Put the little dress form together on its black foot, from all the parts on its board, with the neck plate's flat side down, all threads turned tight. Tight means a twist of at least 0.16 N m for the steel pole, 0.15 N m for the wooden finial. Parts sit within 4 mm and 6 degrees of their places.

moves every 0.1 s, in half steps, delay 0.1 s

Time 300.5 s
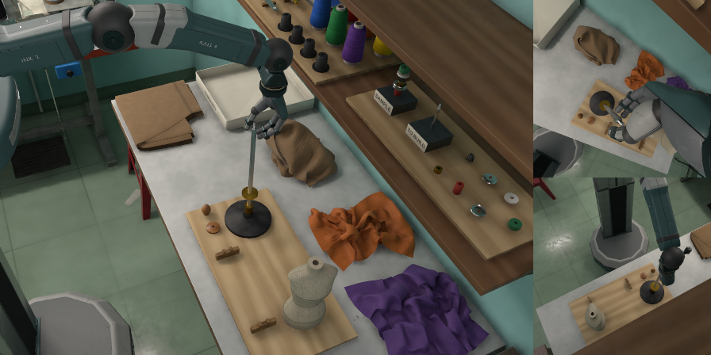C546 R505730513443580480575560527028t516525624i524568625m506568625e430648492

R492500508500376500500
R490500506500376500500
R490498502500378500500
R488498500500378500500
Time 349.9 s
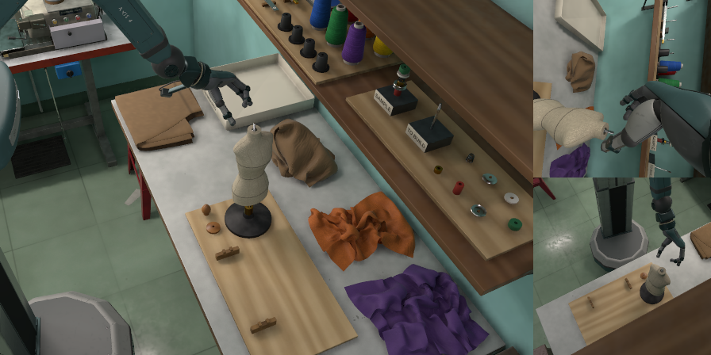C546 R495720519559574468548500588061t515499625i520597627m505554605e405606492

hold
Rm500499495
Rm500500498
R496502498502502500500t500514501i499488501
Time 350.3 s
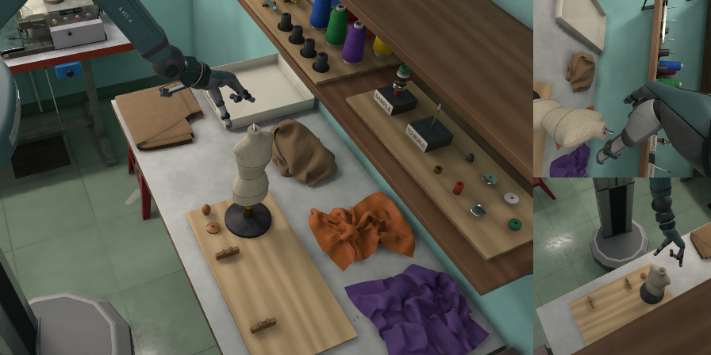C546 R495720519559574468548500588070t515488623i516604624m506544576e405606492

R488504492506506502500t500517500i499487501
R475508485512512506500t500515497i500488500
R463514477518518509500t500511491i500490490
R453518472523522513500t501512484i501488484
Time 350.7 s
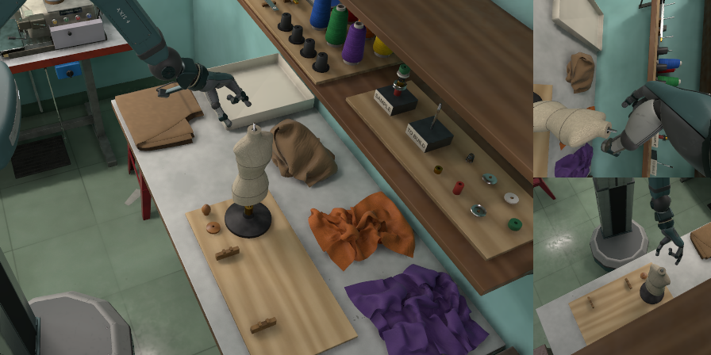C546 R492721518556577469551497586048t515504623i515591625m506544574e405605491

R449520470527526513500t501511492i500491493
R451520470527528513500t500511498i501489497m500500498
R451524470527528513500t499501496i500499494m501500500
R455528472527528513500t500505496i501494496m500500499
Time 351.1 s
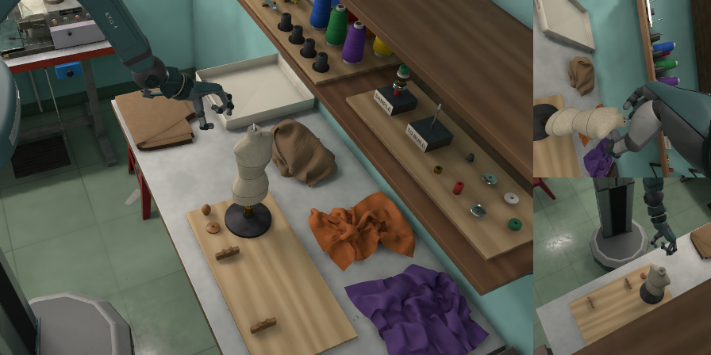C546 R482725512544586475566488574028t516517612i515578615m506544574e403603489

R457532474527528513500t501513494i502489495m500500497
R463538473525528513500t500498501i500501500m500500501
R467544475525528513500t500493499i499507498
R473550477526528511500i499510498
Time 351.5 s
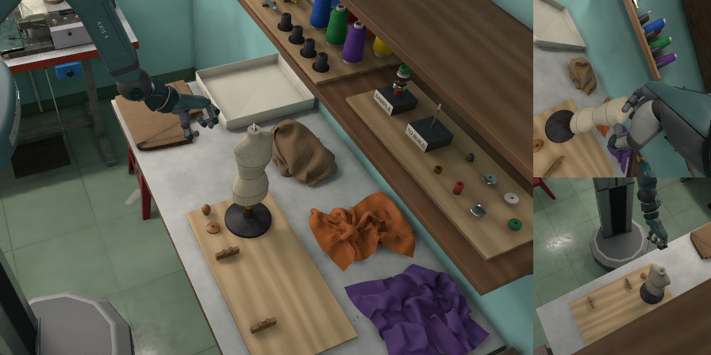C546 R472732507532593484581482556015t516526608i517568609m506544572e405604488

R477556479526530511500
R483564483526530511500
R489570484524528511500
R495578486524528511500
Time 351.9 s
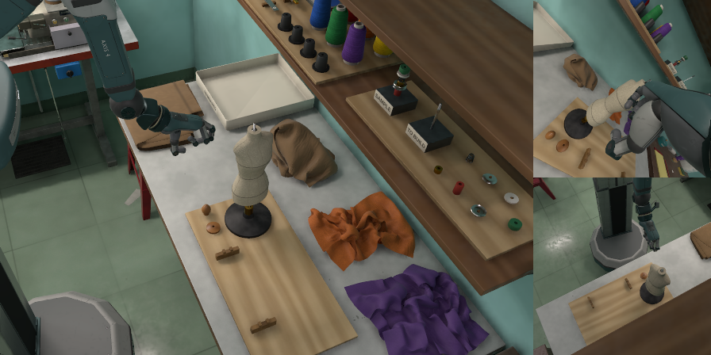C546 R467743504522598497592481535030t516516607i516578607m506544575e412611487

R501584486526530509500
R508592490526530509500
R512602492526530509500
R520610493524528509500
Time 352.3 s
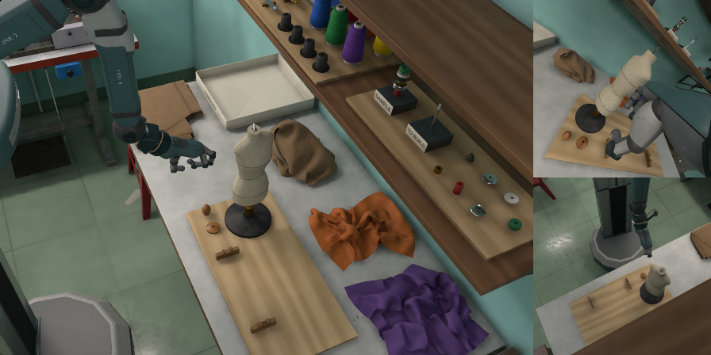C546 R467760502515598511598483511030t516515607i516578607m506544575e423626487

R526614497524528509500
R530614499522526507500
R532614501522526507500
R532612501520524507500
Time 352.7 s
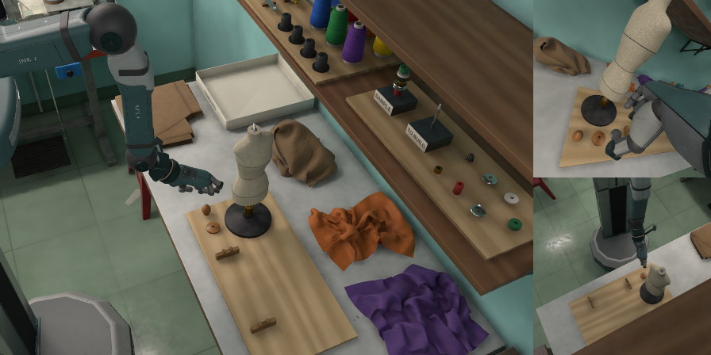C546 R472784502512596525599490489030t516515607i516578607m506544575e432649488

R530606501518522507500
R526588499516518505500
R520564497512514502500
R512538498508508502500
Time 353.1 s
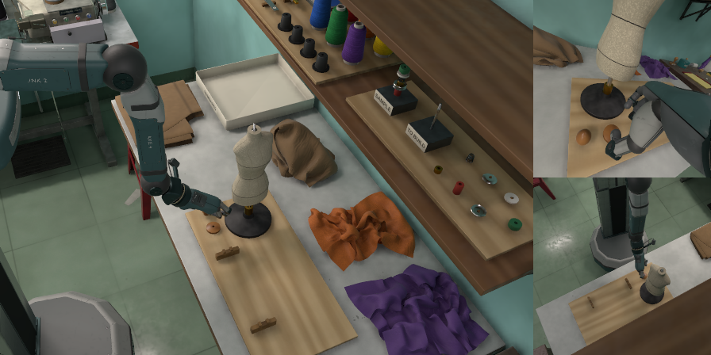C546 R478805503512593536596498473030t516515607i516578607m506544575e434671487

R506516498502504500500
R502502498
hold
R500498498500500500500
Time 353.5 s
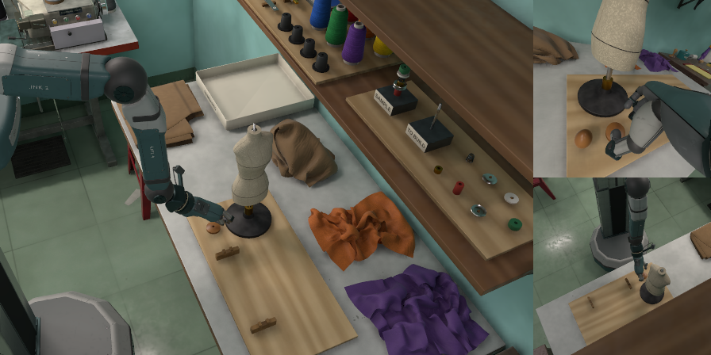C546 R479810503513591538595499469030t516515607i516578607m506544575e433676487

hold
R500500500
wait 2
R500514500
R498532500
R496546500
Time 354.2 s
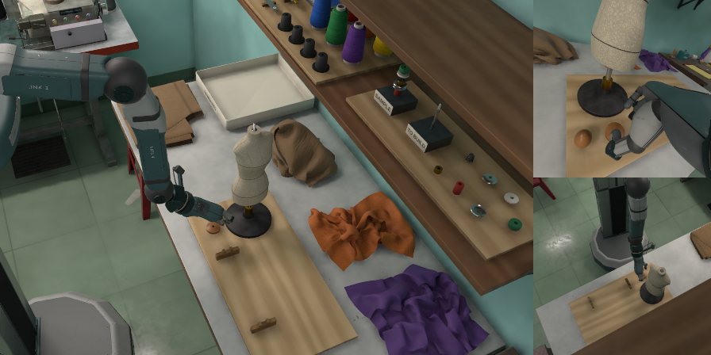C546 R479811503513591538595499469030t516515607i516578607m506544575e433677487

R498548502
R498540500
R498530500
R500522498
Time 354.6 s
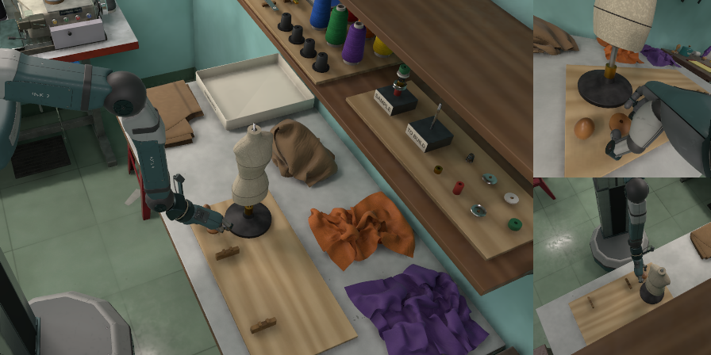C546 R479820503513591538595500469030t516515607i516578607m506544575e432686487

R502516500
hold
hold
hold
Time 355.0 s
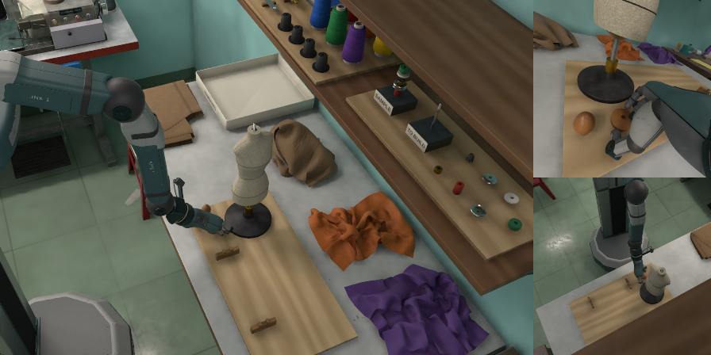C546 R479823503513591539595500469030t516516607i516578607m506544575e431689486

R500504498
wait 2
Rt500505499i500495500
R500504500500500500500
Ri501495500
Rt500504500i501495500
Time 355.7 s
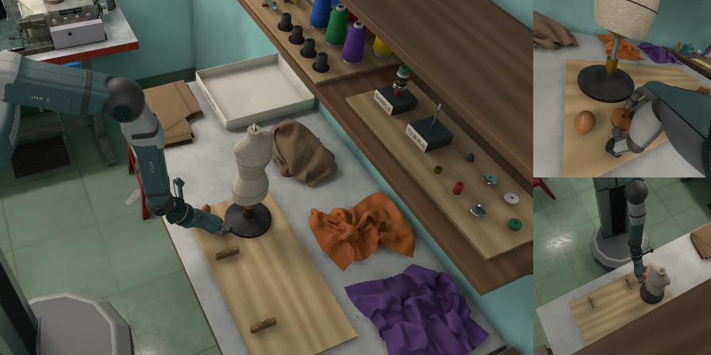C546 R479823503513591539595500469025t517519606i516574607m506544575e431689487

Ri501495500
Rt499499500i499500500
Rt499501500i500499500m500500499
Rt499503499i500498499m500500497
hold
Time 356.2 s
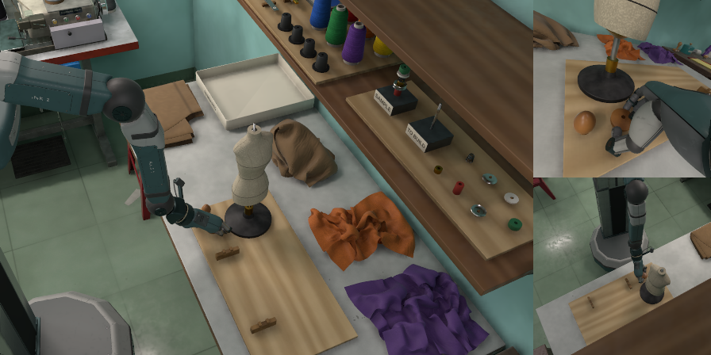C546 R479823503513591539595500469024t517519606i517572607m506544574e431689486

Ri500497499m500500497
R502496498t500503500i501496499m500500497
R500484498m500500497
R502464500m500500497
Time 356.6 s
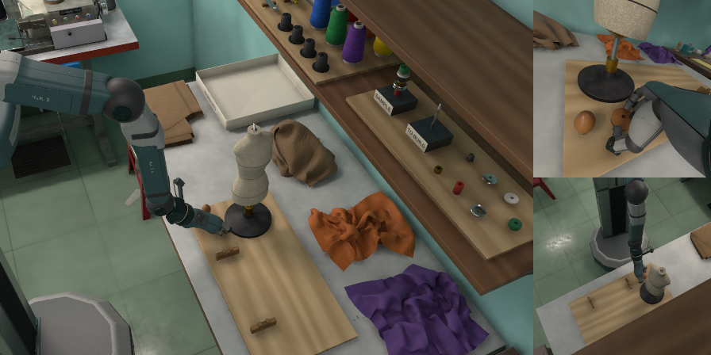C546 R479823503513591538595500469022t517521606i517572607m506544571e431689486

R500442500t500501500i500497500m500500497
R500434500
R500444500
R500466502m500500501
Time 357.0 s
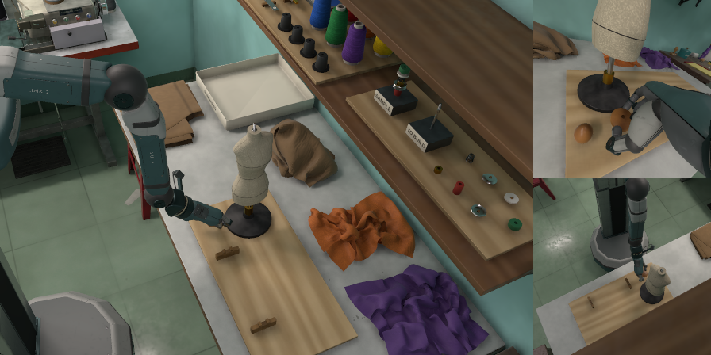C546 R479813503513591538595499469022t517521607i517572608m507544567e433679487

R500484502
hold
hold
hold
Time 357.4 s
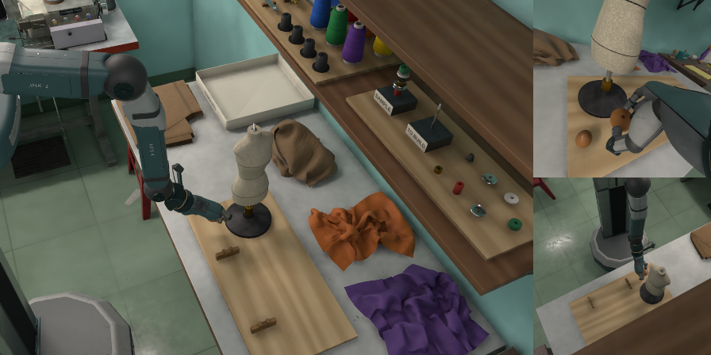C546 R479808503513591538595500469022t517521607i517572608m506544568e434674487

hold
R498484500
R496462500
R496432500
R494410498
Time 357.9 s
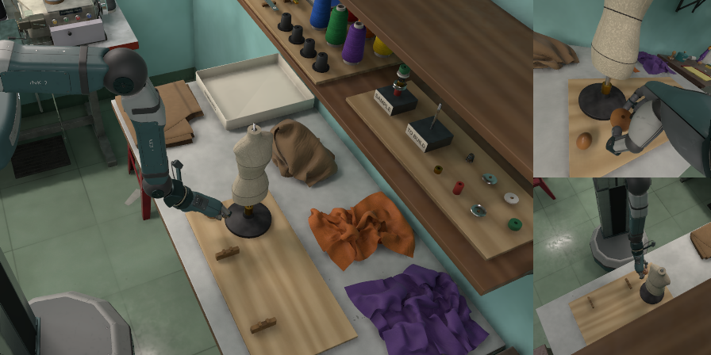C546 R478803503513591539595500469022t517521607i517572608m506544568e434671487

R494396498502502502500
R492390500
R492386500t499502499
R490384502m500500499
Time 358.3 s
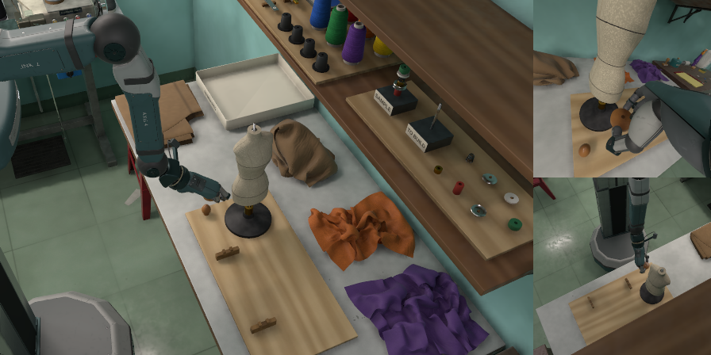C546 R477782503513591539595500468022t517521607i517572608m506544568e432651486

R490386500t500503499i501496499
R492386502m500500498
R494386502
R498386504m500501498
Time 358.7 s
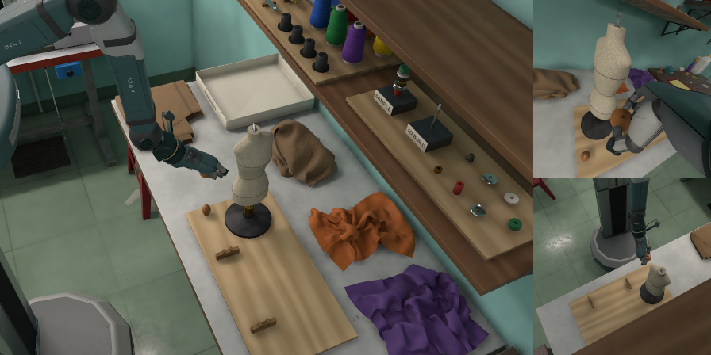C546 R475758503513591539595500468022t517521607i517571608m506544566e424628485

R506388506500500502500
R514390509
R531392515
R547400520t500502499i500497499
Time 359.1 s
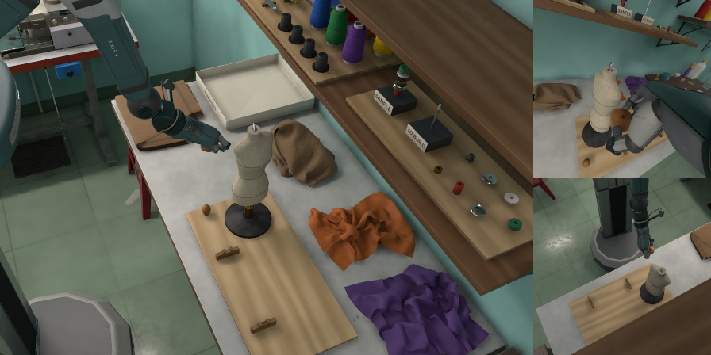C546 R477735504512591539595501468022t517521607i517571608m506545565e411609483

R567418526500498500500m500499501
R583436531500498500500m500499502
R593460535500498500500t500501499
R589480533500498500500m500500502
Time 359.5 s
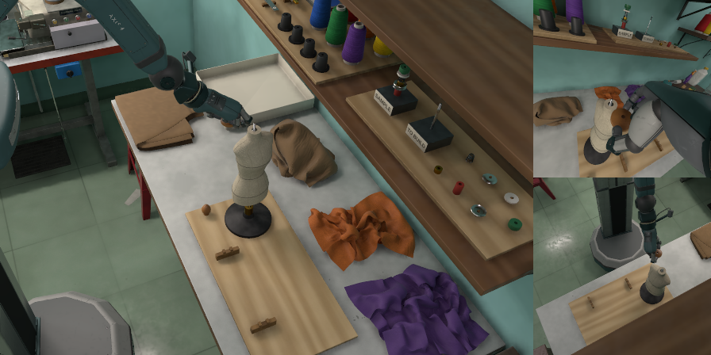C546 R491719509511591540595502469022t517521607i517572608m506544566e404602483

R571494525500498500500
R547498516
R522500507
hold
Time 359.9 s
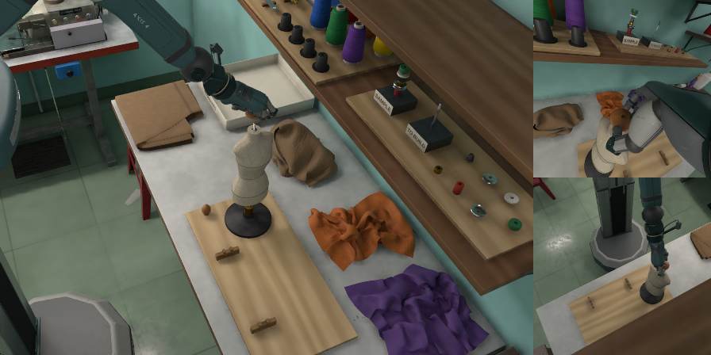C546 R504718514510591540596502471022t517521606i517572608m506544568e409608485

hold
R500500500
hold
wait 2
R500514498500500498500
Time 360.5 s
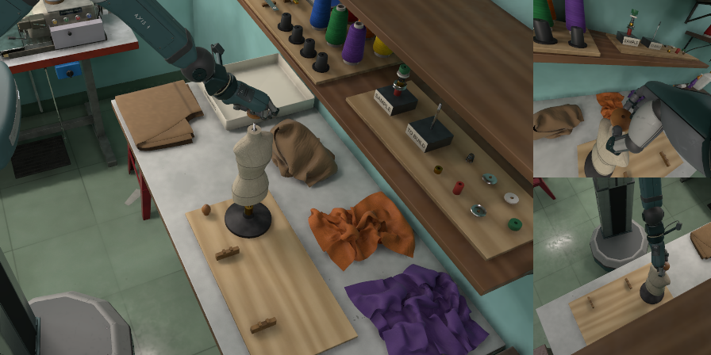C546 R505718514511591540596502471022t517521606i517572608m506544568e410608485

R500526496498498496500
R502530498
R502524498
R500518500
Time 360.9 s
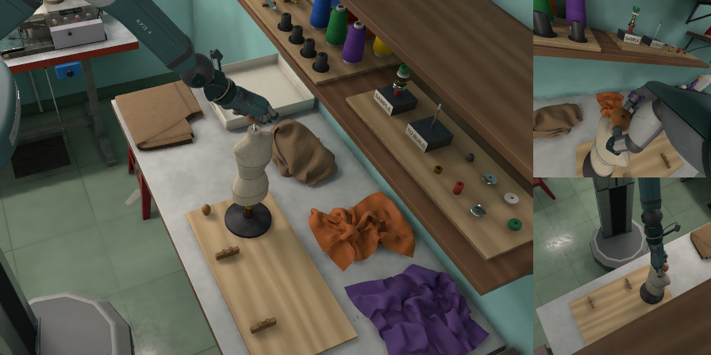C546 R505722514512591540596500472022t517521606i517572608m506544568e412610485

R498516498
R500514500
R502514500
R500516500
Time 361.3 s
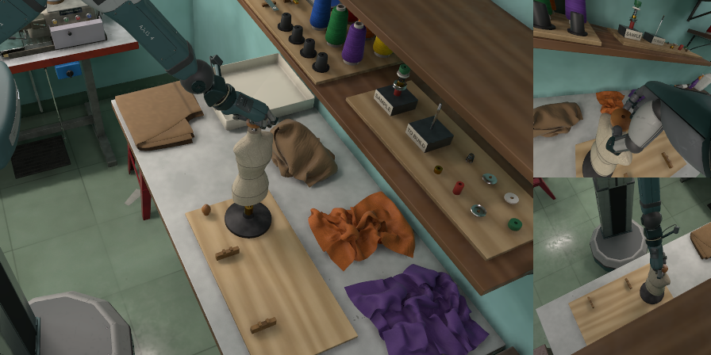C546 R505725514512591540596500472022t517521606i517572608m506544568e414612486

R500518500
R500520500
R500518500
R500512500
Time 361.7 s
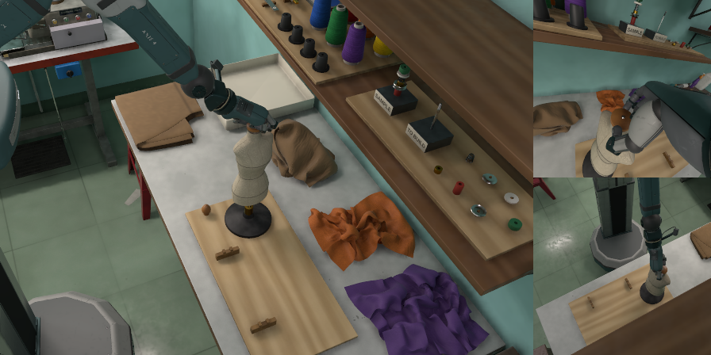C546 R505729514512591540596500472022t517521606i517572608m506544568e415615486

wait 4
Ri500499500
Rt499500500i500499500
Rt500498500i500502500
Rt499496501i500504500
Rt498494502i499507500m500500502
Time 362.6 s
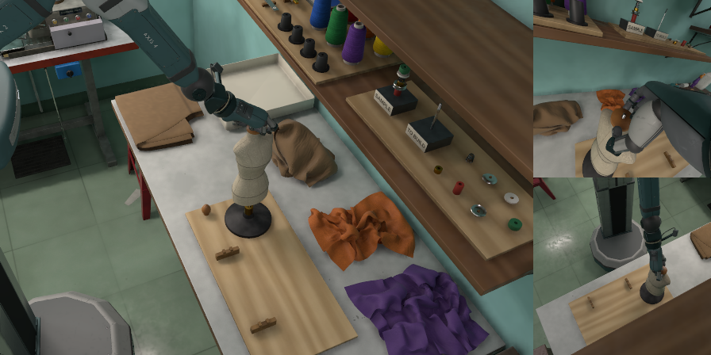C546 R505730514512591540596500472024t517520606i517573608m506544568e416615486

Rt499495501m500500504
Rt500498500i500503500m500500505
hold
R498494496m500500503
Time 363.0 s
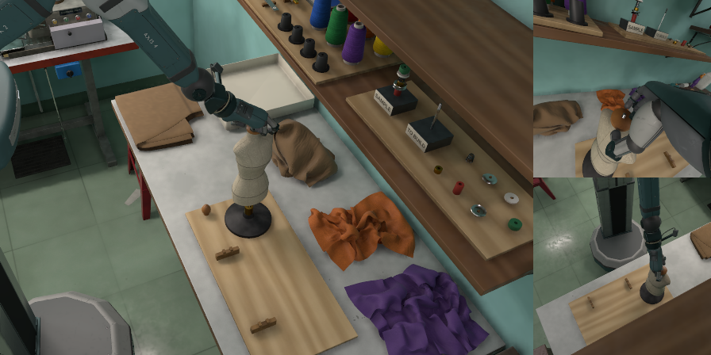C546 R505730514512591540596500472032t516515608i516579608m506544572e416616486

R498484492
R495470486500502500500
R493460482500504500500
R495458482
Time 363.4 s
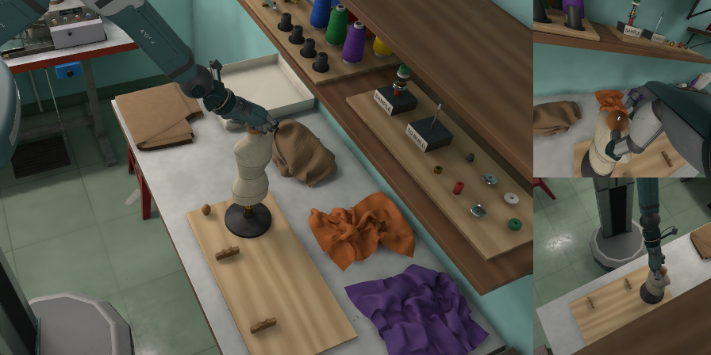C546 R504726512512591539596500471031t516515607i516579608m506544574e414613485

R495466486500502500500
R498478492
R500490496
hold
